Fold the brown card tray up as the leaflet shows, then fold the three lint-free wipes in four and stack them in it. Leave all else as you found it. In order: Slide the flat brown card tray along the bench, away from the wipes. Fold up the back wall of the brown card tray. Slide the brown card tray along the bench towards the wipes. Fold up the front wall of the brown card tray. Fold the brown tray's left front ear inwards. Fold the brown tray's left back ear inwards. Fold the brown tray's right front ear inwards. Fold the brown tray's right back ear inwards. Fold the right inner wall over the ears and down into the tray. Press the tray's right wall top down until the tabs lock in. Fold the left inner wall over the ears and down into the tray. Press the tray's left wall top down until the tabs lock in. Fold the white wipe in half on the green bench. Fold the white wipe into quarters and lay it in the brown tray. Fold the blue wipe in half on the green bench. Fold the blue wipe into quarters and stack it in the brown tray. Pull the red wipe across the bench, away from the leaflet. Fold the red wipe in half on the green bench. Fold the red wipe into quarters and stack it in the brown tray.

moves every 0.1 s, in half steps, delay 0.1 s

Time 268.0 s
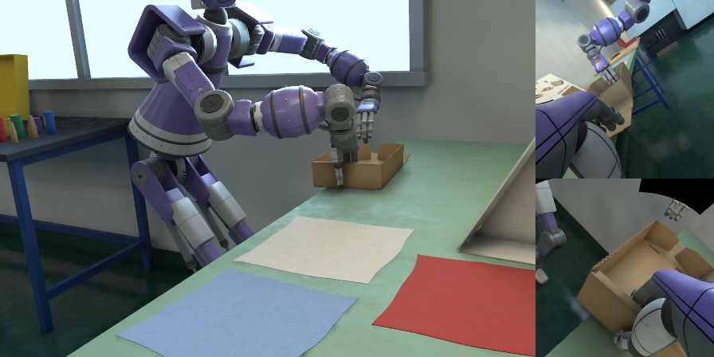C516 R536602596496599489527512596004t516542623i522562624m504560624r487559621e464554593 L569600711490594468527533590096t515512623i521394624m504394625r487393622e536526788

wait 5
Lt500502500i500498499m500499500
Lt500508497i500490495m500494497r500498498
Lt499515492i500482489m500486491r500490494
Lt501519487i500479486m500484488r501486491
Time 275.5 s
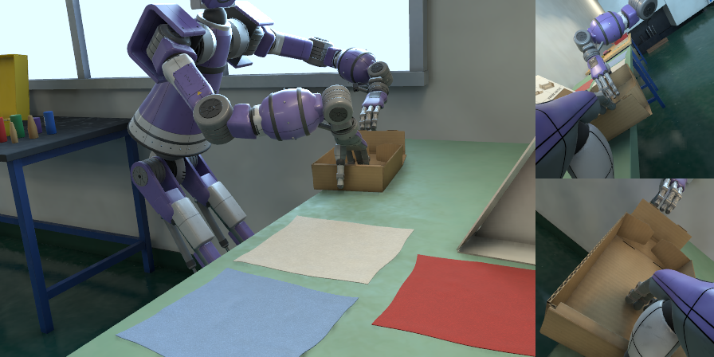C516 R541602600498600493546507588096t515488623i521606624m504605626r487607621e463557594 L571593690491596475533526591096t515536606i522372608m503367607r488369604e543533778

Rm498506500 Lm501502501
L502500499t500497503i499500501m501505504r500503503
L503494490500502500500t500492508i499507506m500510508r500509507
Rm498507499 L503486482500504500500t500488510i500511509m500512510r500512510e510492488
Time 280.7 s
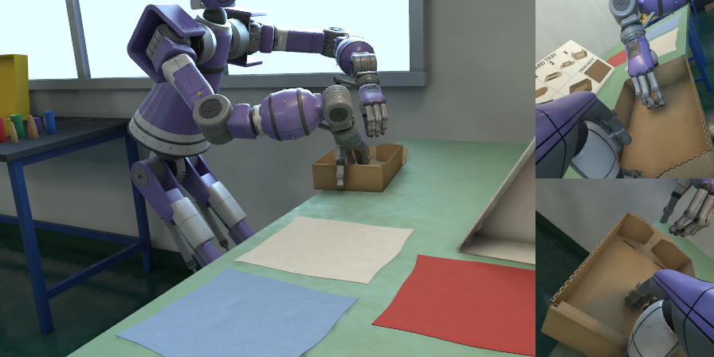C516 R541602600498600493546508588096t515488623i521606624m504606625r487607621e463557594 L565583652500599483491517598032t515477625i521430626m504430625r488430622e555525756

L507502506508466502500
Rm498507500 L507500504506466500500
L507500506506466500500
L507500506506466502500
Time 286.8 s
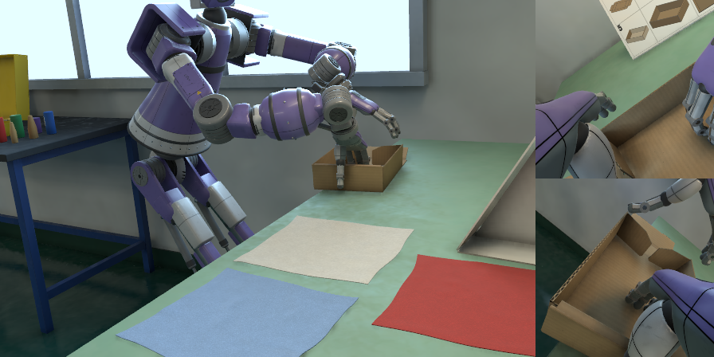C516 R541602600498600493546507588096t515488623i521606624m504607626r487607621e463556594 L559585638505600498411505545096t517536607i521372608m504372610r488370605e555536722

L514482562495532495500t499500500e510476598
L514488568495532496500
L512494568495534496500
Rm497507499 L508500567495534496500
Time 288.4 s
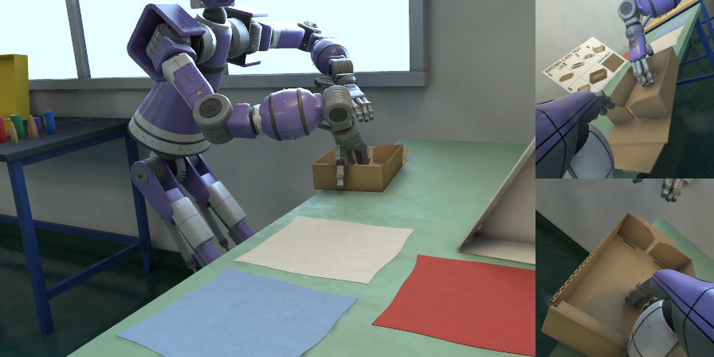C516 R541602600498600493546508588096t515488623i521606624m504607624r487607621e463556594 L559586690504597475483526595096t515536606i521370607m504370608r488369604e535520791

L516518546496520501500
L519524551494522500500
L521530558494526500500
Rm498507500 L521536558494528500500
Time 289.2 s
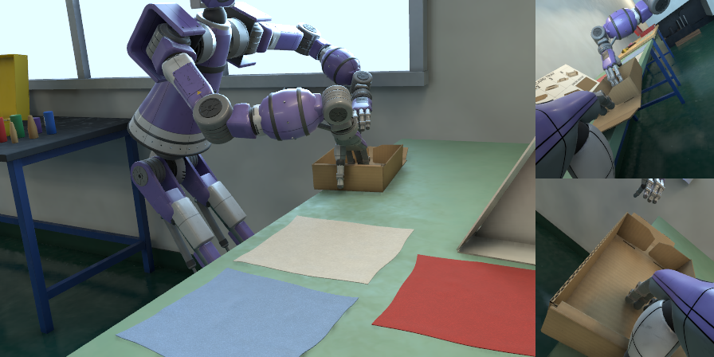C516 R541602600498600493546507588096t515488623i521606624m504606625r487607621e463556594 L566600710494594467516534593096t515536606i521370607m504370608r488369604e533522792

L512578501501514498500e527544462
L503568490502510501500e517548468
L494548471e511542474
L487526459e504526485
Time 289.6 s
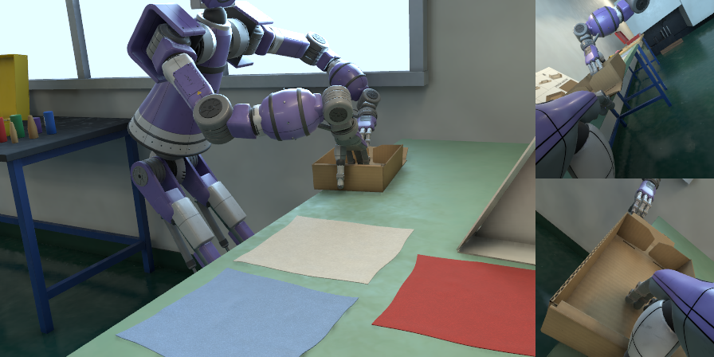C516 R541602600498600493546507588096t515488623i521606624m504606625r487607621e463557594 L567615709491594467524534591096t515536606i521370607m504370608r488369604e538531784

L481514455e503522488
L487506465
hold
R499518502
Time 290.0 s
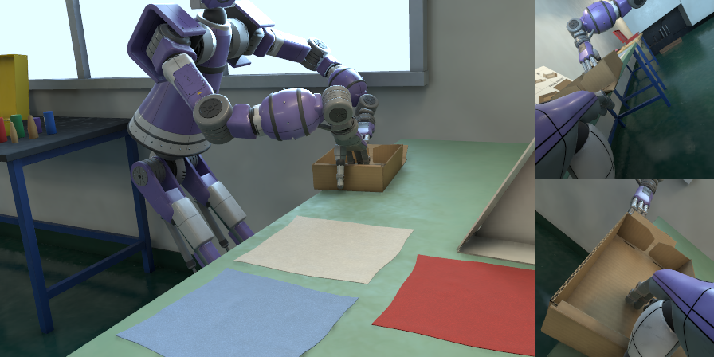C516 R541602600498600493546507588096t515488623i521606624m504607625r487607621e463557594 L563617702491594468524534591096t515536606i521370607m504370608r488369604e539535782

hold
hold
L501496498
L501488498
L501478496498500499500
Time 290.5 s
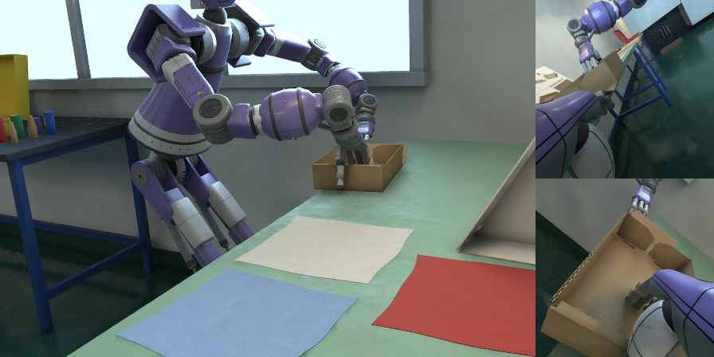C516 R541602600498600493546507588096t515488623i521606624m504606625r487607621e463557594 L563617701491594467524534591096t515536606i521370607m504370608r488369604e539535782

L500472494e492494512
L498466491
L497462489
L500460485
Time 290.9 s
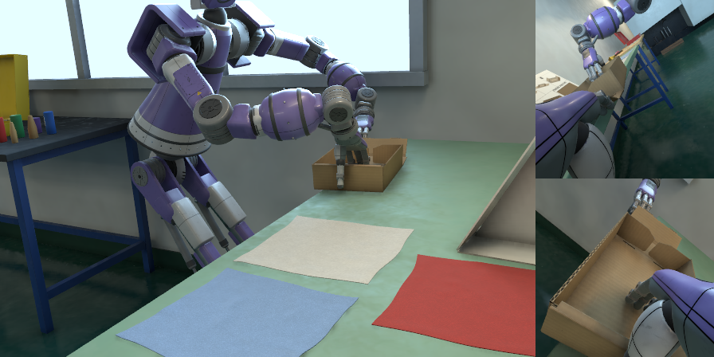C516 R541602600498600493546507588096t515488623i521606624m504606625r487607621e463557594 L563610700491594467524534591096t515536606i521370607m504370608r488369604e538533784

L500462484500502500500
L501464482502504501500
L505464476504504501500
L508466473504504499500
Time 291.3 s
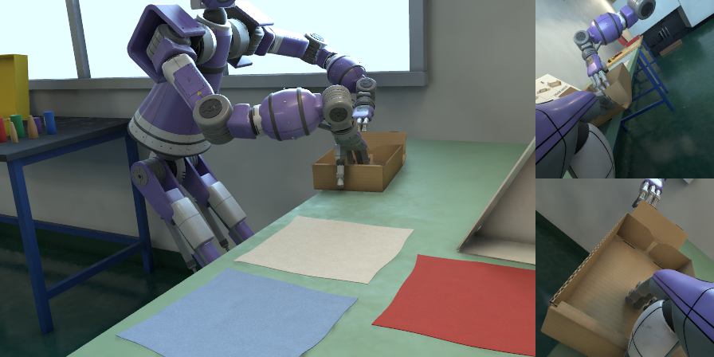C516 R541602600498600493546507588096t515488623i521606624m504606625r487607621e463557594 L562602697491594468526533591096t515536606i521370607m504371609r488369604e538530785

L511468470504504499500
L513470468502504499500m500498499
L514474466502504499500
L516476465504504499500
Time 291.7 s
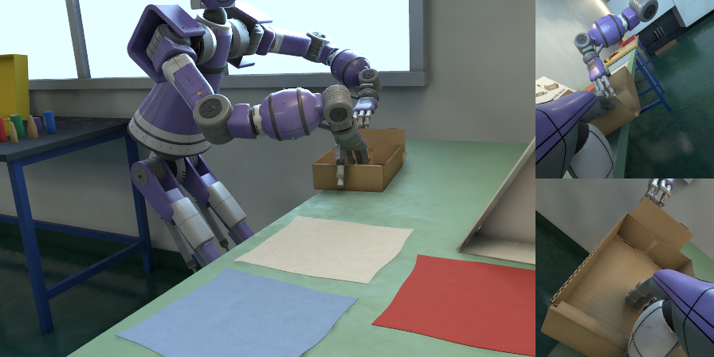C516 R541602600498600493546508588096t515488623i521606624m504606625r487607621e463557594 L564596691491595471529531591096t515536606i521371608m504370608r488369604e541529782

L517478463504504499500m500499499
L517480463504504499500e520494472
L513484462502504501500e521496469
L511488462499504502500i500498498m500501500
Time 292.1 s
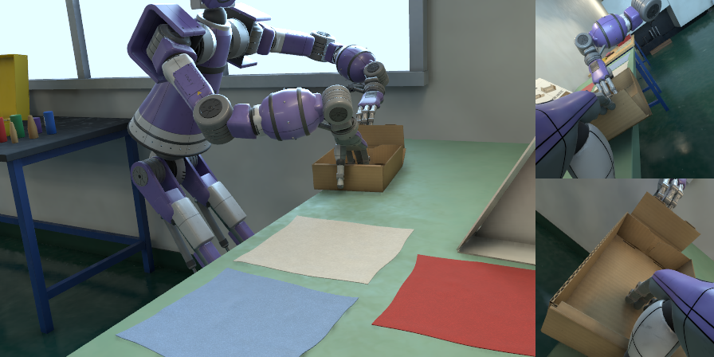C516 R541602600498600493546508588096t515488623i521606624m504606625r487607621e463557594 L567591684491596474532528591096t515536606i521371608m504369607r488369604e545529777

L510492463498504501500m500501501
L509492467i499498498
L505494474
L504498485500500500500
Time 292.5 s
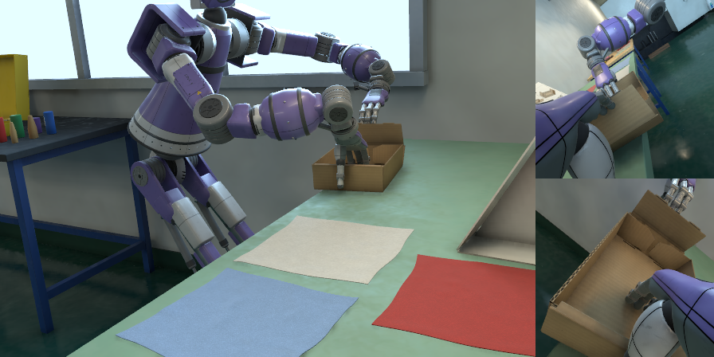C516 R541602600498600493546508588096t515488623i521606624m504606625r487607621e463557594 L569589677490596473534529589096t515536606i521370607m504370608r488369604e548530771

Li499498499
L503502497
L502502499500500500500
hold
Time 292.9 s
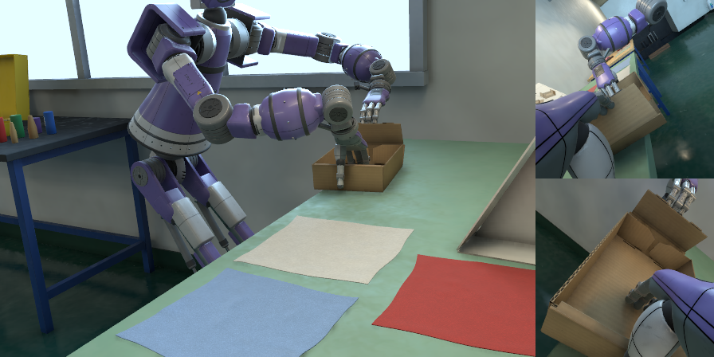C516 R541602600498600493546508588096t515488623i521606624m504606625r487607621e463557594 L569588675490596472534530589096t515536606i521369606m504370608r488369604e549530769

Li499500500
L501502498t500498502i500503502m500502502r500502502
L500498492t500492507i500509507m500508507r500508507
L500494484500500500500t500488509i500512510m500512510r500511510
L499492475498500501500t500489508i500511509m500513509r500512509
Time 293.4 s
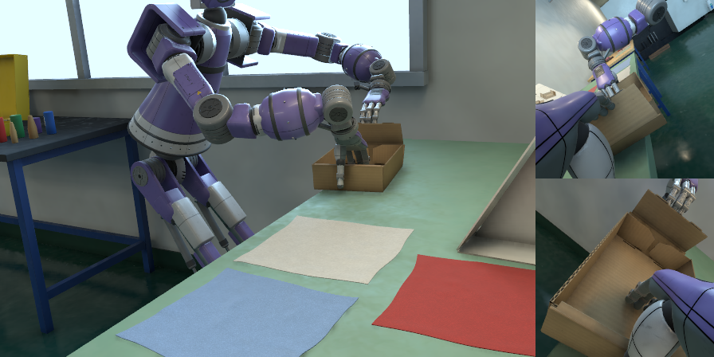C516 R541602600498600493546508588096t515488623i521606624m504606625r487607621e463557594 L569588675489595472534530589096t515534609i521373609m504372611r488372607e549530769

L498494470498500501500t500492505i500511508m500513508r500512508
L497496468498500501500i500512508m500513507r500513508
L497494466496500501500t500497502i500512507m500512505r500512505
L495496465495500503500t500497502i500514505m500511503r500512503
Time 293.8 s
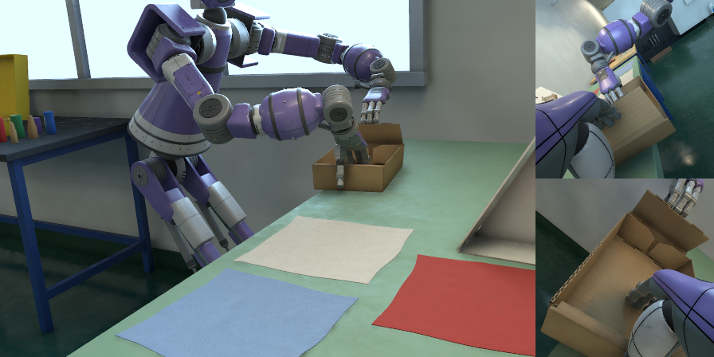C516 R541602600498600493546508588096t515488623i521606624m504606625r487607621e463557594 L568586670489595470534532588096t515522617i521387621m504389623r488388619e550531766

L497498468495500503500t500495503i499512502m500510501r500510501e508502479
Rm498506499 L495500465495500503500t500492504m500505500r500506500
L497502466493500502500t500490504m500503500r500503500
L495506467493498502500t500488503
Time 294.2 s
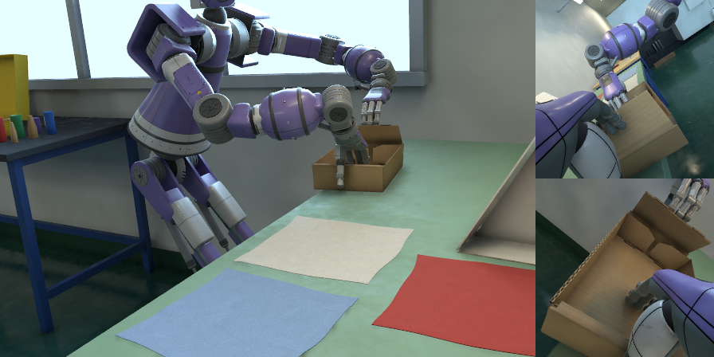C516 R541602600498600493546508588096t515488623i521606624m504607625r487607621e463556594 L567585663487593466534536587096t515516621i521404625m504402625r488402622e552532762

L495506467493498502500t500498501i500501501
L494506469495500503500t500487503i500507501m500505500
L496508470495500503500t500496500i500499500m499500500
R499518502 L497512472496500501500i500497499m500499500
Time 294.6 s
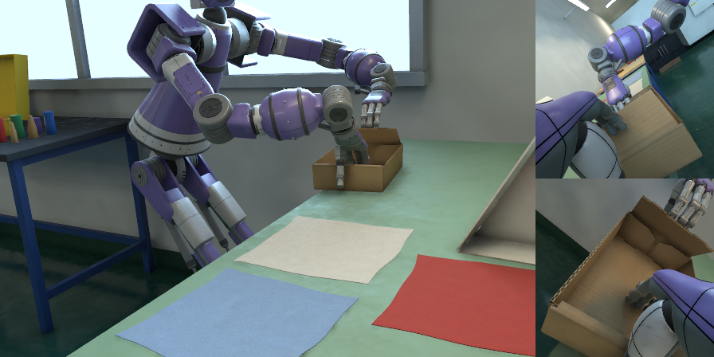C516 R541602600498600492546508588096t515488623i521606624m504607624r487607621e463556594 L565585656485591462533541585087t515507625i521406626m504404625r488402622e552535758

Rm498506500 L497516472496500501500i499493499
Rm498506501 L496520476m500498500
L498520479i500499500
L499520481507500498500i500501500m499497500
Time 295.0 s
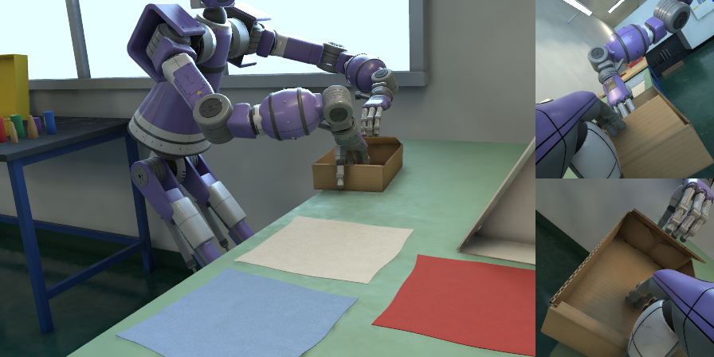C516 R541602600498600492546508588096t515488623i521606624m504606625r487607621e463556594 L564588651484590459533544584085t515503624i521402625m504405625r488402622e553538754

R500520500 L500518484511500497500e510486478
L503518488514500496500i500501500m500498500
L504518493514500494500m500499500
L505516497512498495500
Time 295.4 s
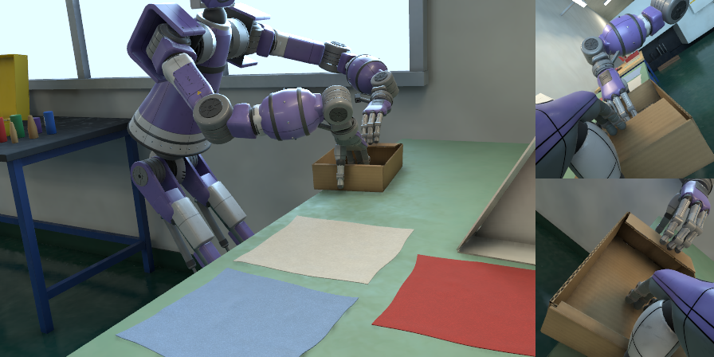C516 R541602600498600493546507588096t515488623i521606624m504606625r487607621e463557594 L564591648486592464534538586086t515503624i521403625m504402625r488402622e554537749

L504512499509498496500
L504508499507500498500
Lm500502500
hold
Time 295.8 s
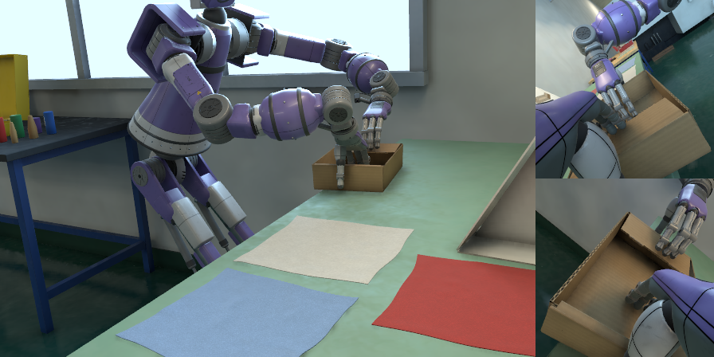C516 R541602600498600493546507588096t515488623i521606624m504606625r487607621e463557594 L564593648489595470534532588087t515503624i521402625m504401625r488402622e555535748

Lm500503501
L502504499t500496501i500504501m500503501r500502500
L505504495502502499500t500491500i500509500m500509500r500508500
L506504493507506498500t500487500i500512500m500512500r500512500
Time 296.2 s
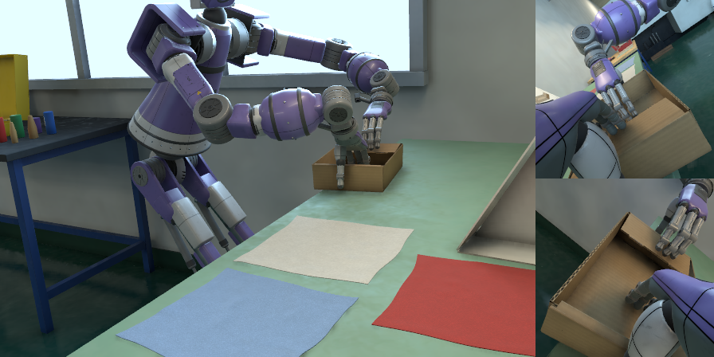C516 R541602600498600493546507588096t515488623i521606624m504606625r487607621e463557594 L564593648489595471535531588085t515502624i521403625m504402625r488403622e555535747

L506506493509506498500t500489500i500512500m500512500r500512500
Rm498507500 L504510495511504497500t500489500i500513500m500512500r500512500
L501512496512500495500t500489500i500499500m500499500r500512500
Rm499502501 L499510496514500494500t500499500i500501500m500499500r500502500
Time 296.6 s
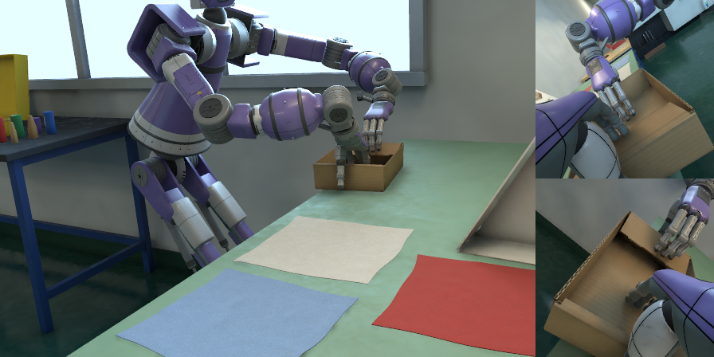C516 R542602600498600493546507588096t515488623i521606624m503610625r487607621e463557594 L565594647490596476538527589058t515488625i521416625m504414625r488418622e556534744

L499510496514500496500t500499500i500502500m500499500
Rm499499501 L501512496514500496500t500497500i500507500m500506500r500501500
L502512499512500495500r500501500
Rm500498501 L502512501512500495500t500495500i500506500m500505500
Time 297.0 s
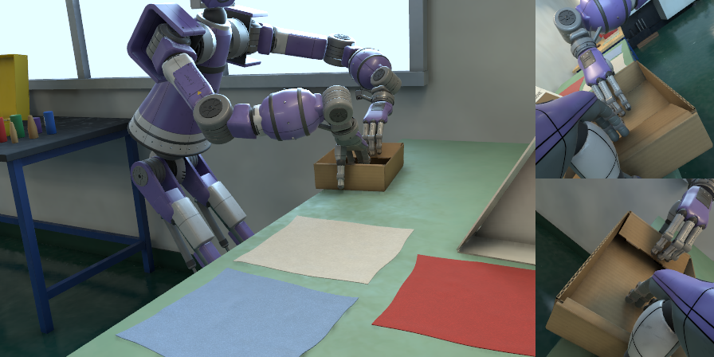C516 R542602600498600493546507588096t515488623i521606624m503611625r487607621e463557594 L565595646493598484539517591052t515483625i521418625m504415625r488420622e557531740

Rm500497502 L502510501512500495500t500496499i499506499m500505499r500501500
Rm500496502 L502510499512500495500t500496499i499507499m500505499
Rm500495502 L502512499512500495500t500496499e505480483
L502512501511500497500i500506500m500503500r500501500e503486482
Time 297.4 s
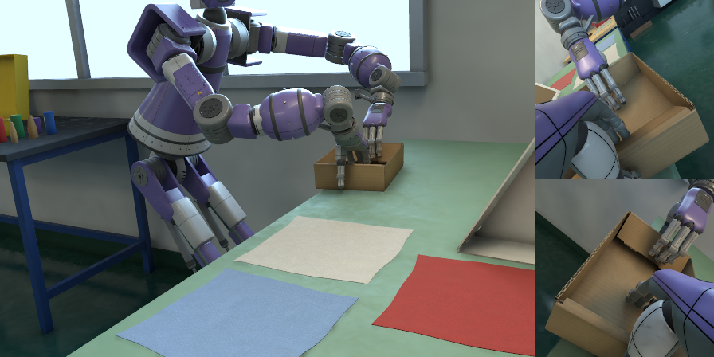C516 R542602601498600493546507588096t515488623i521606624m503611625r487607621e463557594 L565597646497600492539509592043t515478624i521422625m504420625r488422622e558529738

R496520499m500494502 L502512501509500496500m500503500e501490488
L503512503507500498500t500498500i500505500r500501500
Rm500493502 L503512503505500497500t500497500m500502500
L503510503i500505500m500502500r500501500
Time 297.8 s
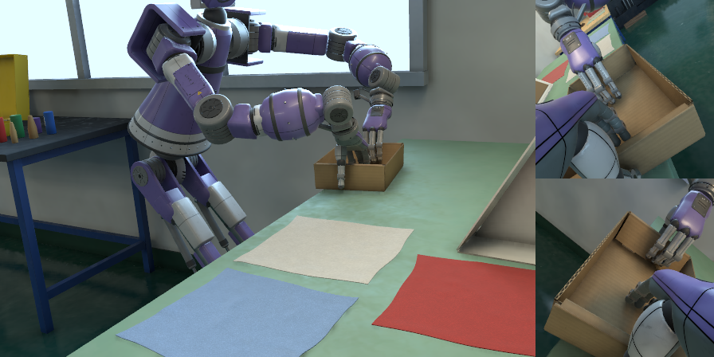C516 R542602601498600493546507588096t515488623i521606624m503609624r487607621e463557594 L565599647499600498539502592036t515476624i521425625m504423625r488423622e558526735

Rm501492503 L502508501502500499500t500505501i500501501m500503501r500503500
L502506501
Rm501491503 Lm500501500
hold
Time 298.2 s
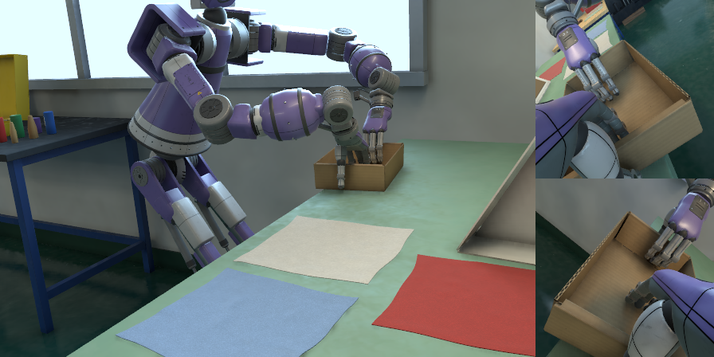C516 R542602601498600493546507588096t515488623i521606624m503609625r487607621e463557595 L565600647500600500539500592037t515478624i521426626m504426626r488425622e558526734

Rm501490503 L502502499t500499500i500503499
Lt500495500r500505500
Rm502490503 L502502501
Rm502489503 Lt500495500i500501500r500505500
Lt500496500r500500499
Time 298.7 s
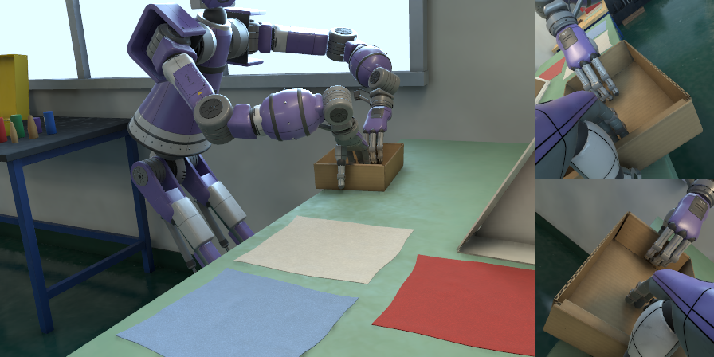C516 R542602601499600493547507588096t515488623i521606624m504609625r487607621e463557595 L565600647500600500539500592034t515475624i521427625m504426625r488429622e558526734

Rm501488503 Lt500496500
Lt500496500i500501500
Rm501488503 Lt500496500
Lt500493498i500506499m500502500
Rm501487502 Lt501481493i499514497m500506498r500502500
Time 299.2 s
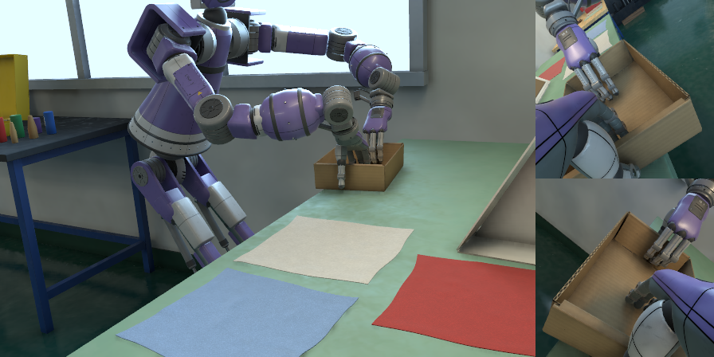C516 R542602601499600493547507588096t515488623i521606624m504608625r487607621e463557595 L565600647500600500539500592030t515471625i521426626m504426625r488428621e558526734

Lt503470487i499520495m500510497r500504499
L501500498t503470486i499519494m500510497
Rm501489503 L501498498t503472487i499519494r500503500
L502498501m500508498
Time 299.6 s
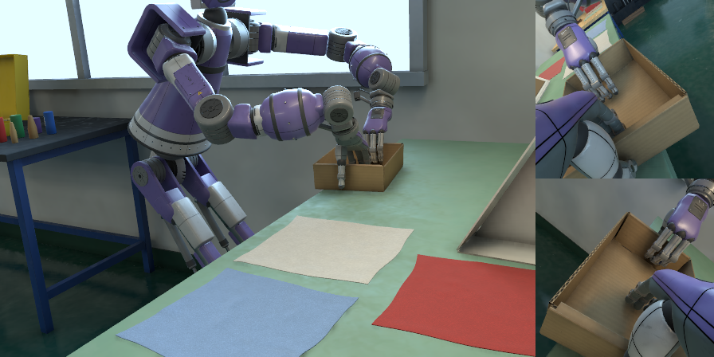C516 R542602601498600493547507588096t515488623i521606624m504605625r487607621e463557595 L565601648500600500539500592019t515465623i521431625m504430624r488430621e558526735

L503498503r500503500
Rm501490503 L505498505t504472487i500520494m500509498r500504499
L505498505
L505498505
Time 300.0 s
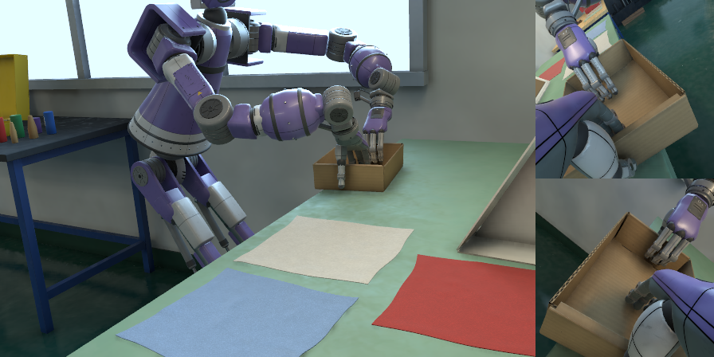C516 R542602601499600493547507588096t515488623i521606624m504605625r487607621e463557594 L566601648500600499540500592016t515463622i521432625m504431624r487431621e558527735

R493522496m501491502 Li500520494m500509497r500504499
L503498503
hold
Lt503478490m501505499
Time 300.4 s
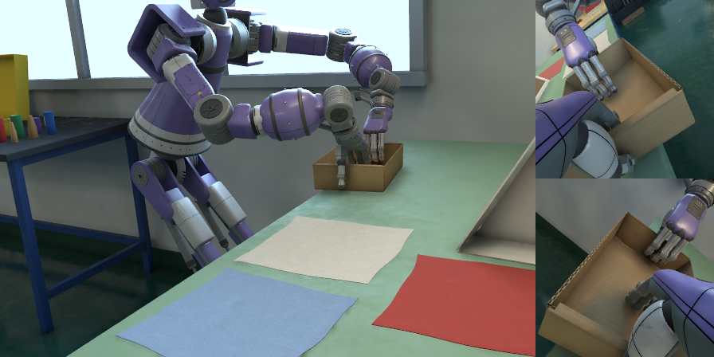C516 R542602601499600493547507588096t515488623i521606624m505604625r487607621e463557594 L566601649500600500539500592004t516456621i522438624m504437623r487435620e558527736

Rm500493502 Lt502480491i498516494m501506499r500501500
hold
Rm500494503 Lt502478490i499517494m500507498
Li500518493m500507497r500502500
Rm500495503
R495522496m500495502 Lt503477488m500508497
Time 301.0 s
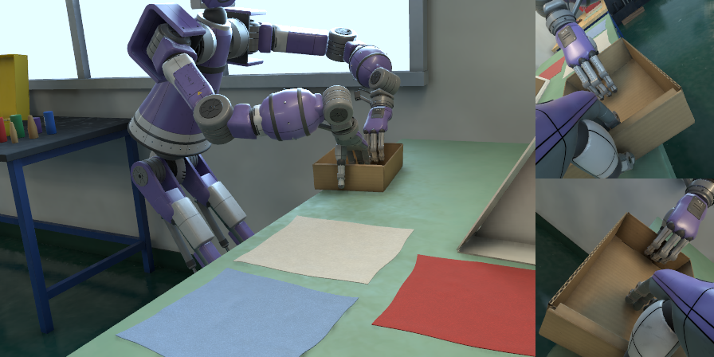C516 R542602601499600493546506588096t515488623i521606624m504605626r487607621e463557594 L566601649500600500539500592004t516457622i522438624m504437624r487436620e558526736

hold
Rt500501500m500495502
R495520496t500502500m500496502 Li498518493r501503500
hold
Rt500499500
Rm500496501
Rm500497501 L501496498t503477489m501509496r500504499
Ri500501500m500498501
Rt500505502i500498501m500498501r500495500
Rt500509503i500494502r501500500
